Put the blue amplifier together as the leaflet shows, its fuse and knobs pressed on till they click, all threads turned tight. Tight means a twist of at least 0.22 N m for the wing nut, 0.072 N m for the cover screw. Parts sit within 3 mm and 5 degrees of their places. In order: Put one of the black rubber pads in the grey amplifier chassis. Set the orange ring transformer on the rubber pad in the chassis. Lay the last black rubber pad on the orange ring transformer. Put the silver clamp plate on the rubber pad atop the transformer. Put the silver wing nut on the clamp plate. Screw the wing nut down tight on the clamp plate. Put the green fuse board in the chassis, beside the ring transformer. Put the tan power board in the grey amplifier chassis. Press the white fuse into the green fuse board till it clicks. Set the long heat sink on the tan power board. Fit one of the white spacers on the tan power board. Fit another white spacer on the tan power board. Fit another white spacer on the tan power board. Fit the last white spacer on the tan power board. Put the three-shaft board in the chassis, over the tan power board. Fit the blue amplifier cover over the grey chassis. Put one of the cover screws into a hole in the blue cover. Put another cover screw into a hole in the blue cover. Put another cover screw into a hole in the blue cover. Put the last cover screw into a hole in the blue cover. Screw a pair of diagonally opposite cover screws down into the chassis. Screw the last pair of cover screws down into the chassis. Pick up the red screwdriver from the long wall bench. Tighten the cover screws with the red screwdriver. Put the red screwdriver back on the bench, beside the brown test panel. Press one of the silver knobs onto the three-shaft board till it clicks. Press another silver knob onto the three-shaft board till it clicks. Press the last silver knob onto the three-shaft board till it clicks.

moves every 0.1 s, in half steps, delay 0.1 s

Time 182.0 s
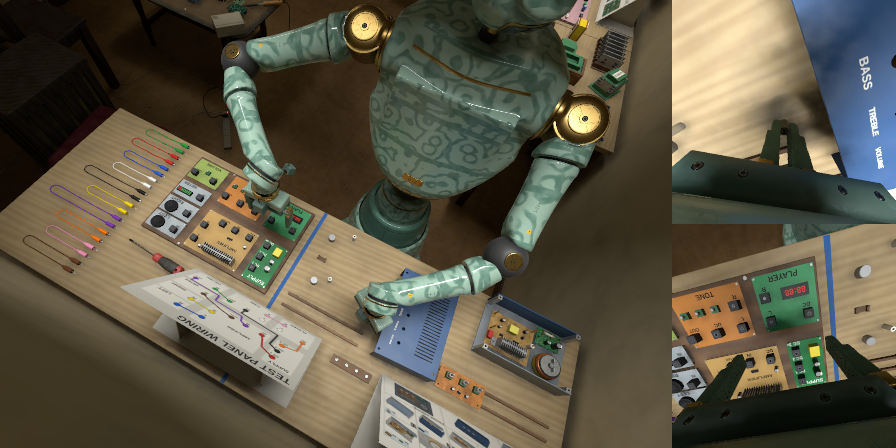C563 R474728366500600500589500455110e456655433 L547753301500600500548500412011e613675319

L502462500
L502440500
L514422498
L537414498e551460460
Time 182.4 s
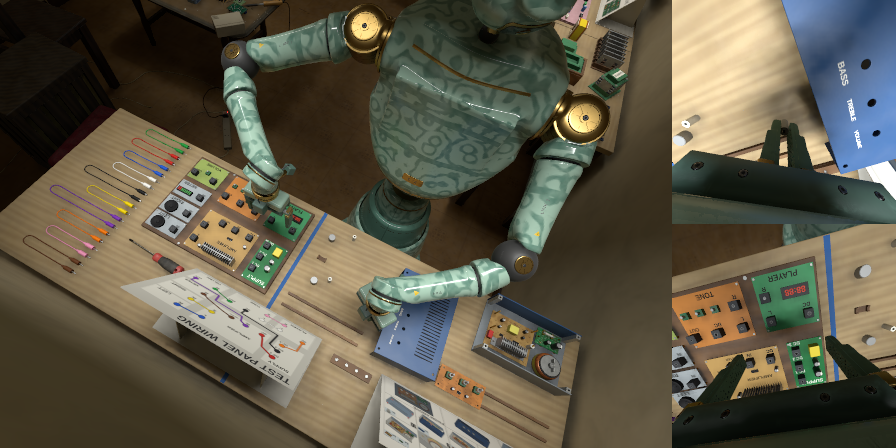C563 R474728366500600500589500455110e456655433 L548742300500600499548499412011e617671314

L565426497
L592456495
L607480494
L612492495
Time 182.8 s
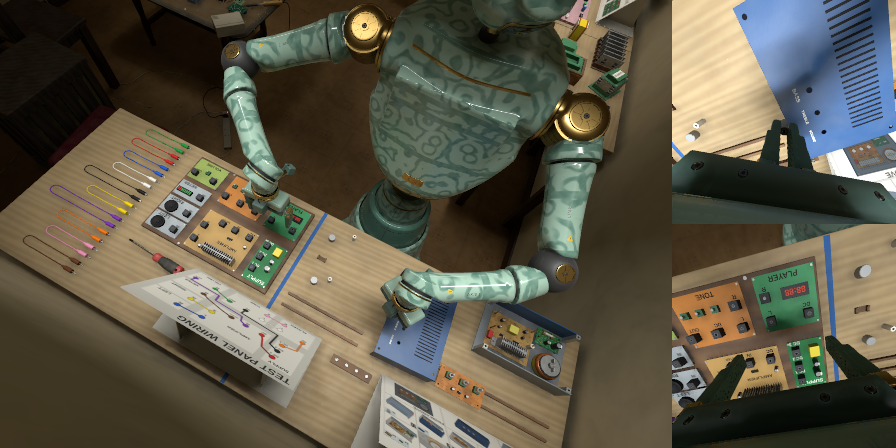C563 R474728366500600500589500455110e456655433 L565731299500600499548499412011e637665308

L613496493
L613496493
L613498493
L613498493
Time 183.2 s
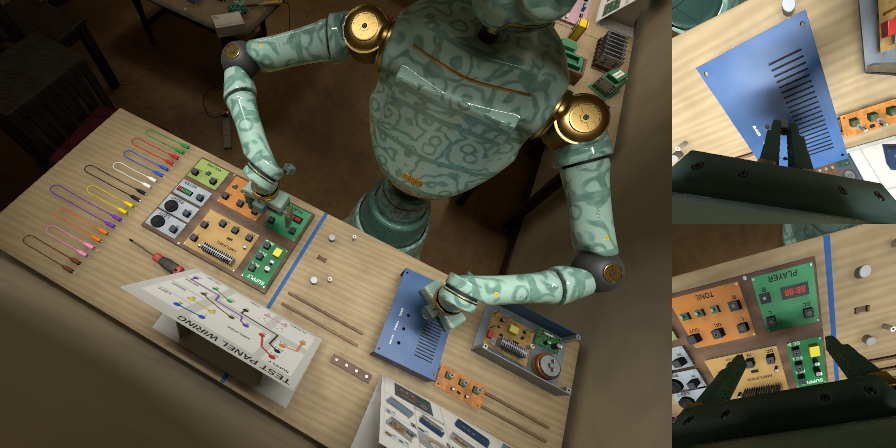C563 R474728366500600500589500455110e456655433 L589730298500600499548500412011e659662310

L613498493
L613496493
L613496493
L613496493
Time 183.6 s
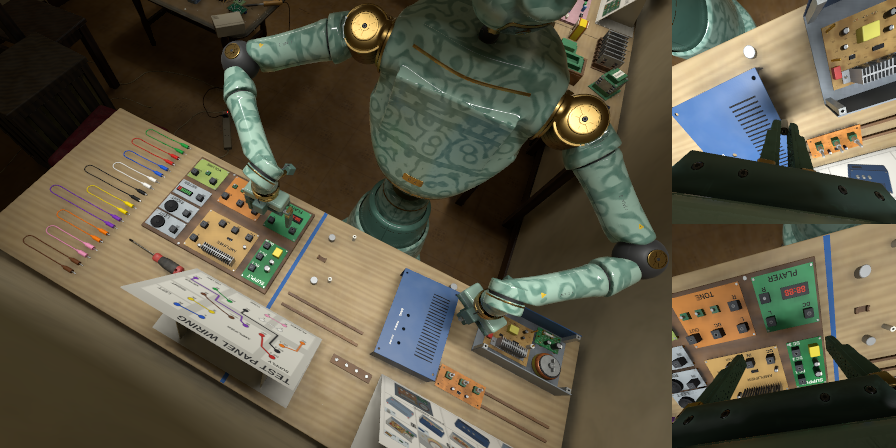C563 R474728366500600500589500455110e456655433 L613729296500600500548500412011e680655317

L611496493
L611496493
L611498493
L611498493
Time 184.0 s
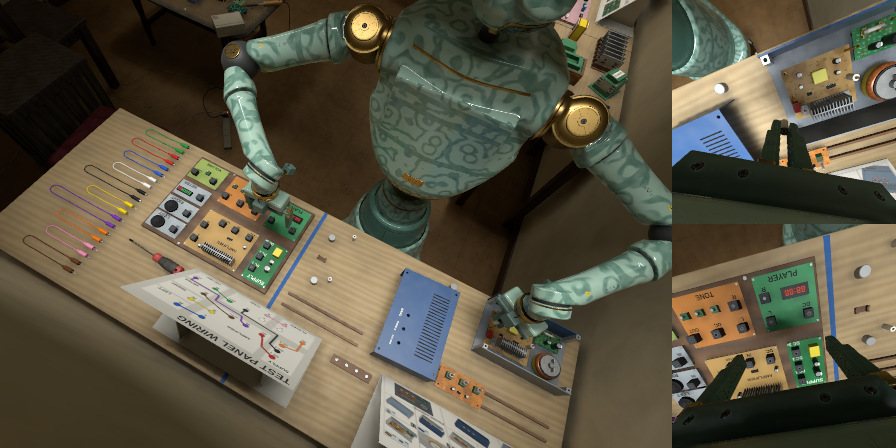C563 R474728366500600500589500455110e456655433 L637729295500600500548500412011e695645327

L611496493
L611498493
L603508493
L588526495
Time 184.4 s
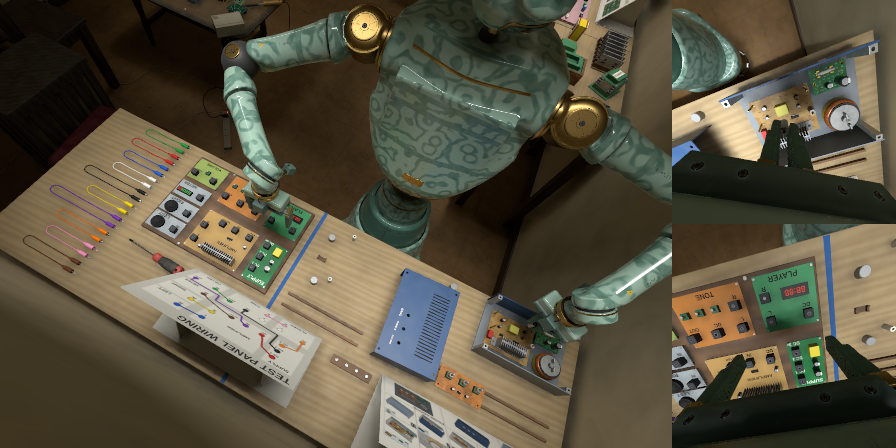C563 R474728366500600500589500455110e456655433 L660729293500600501548501412011e703635336

L562538496
L531544497
L508534499
L500516502
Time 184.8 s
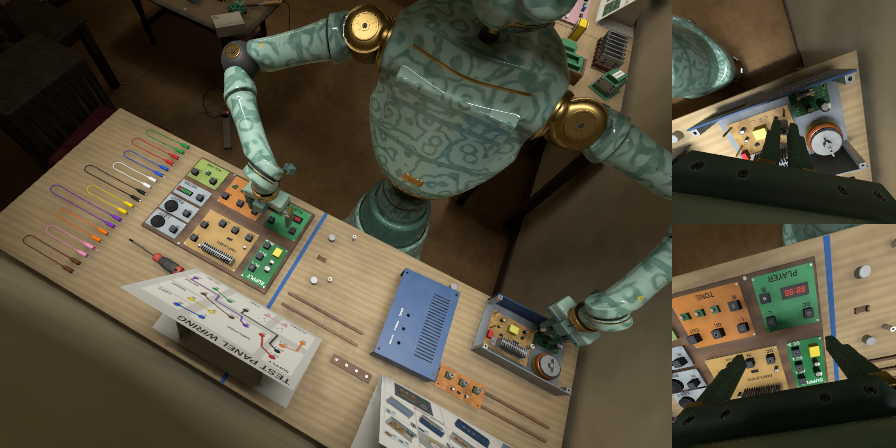C563 R474728366500600500589500454110e456655433 L669738292500600501548501412011e703637336

L498502502498500500500
hold
hold
L500506500502500500500
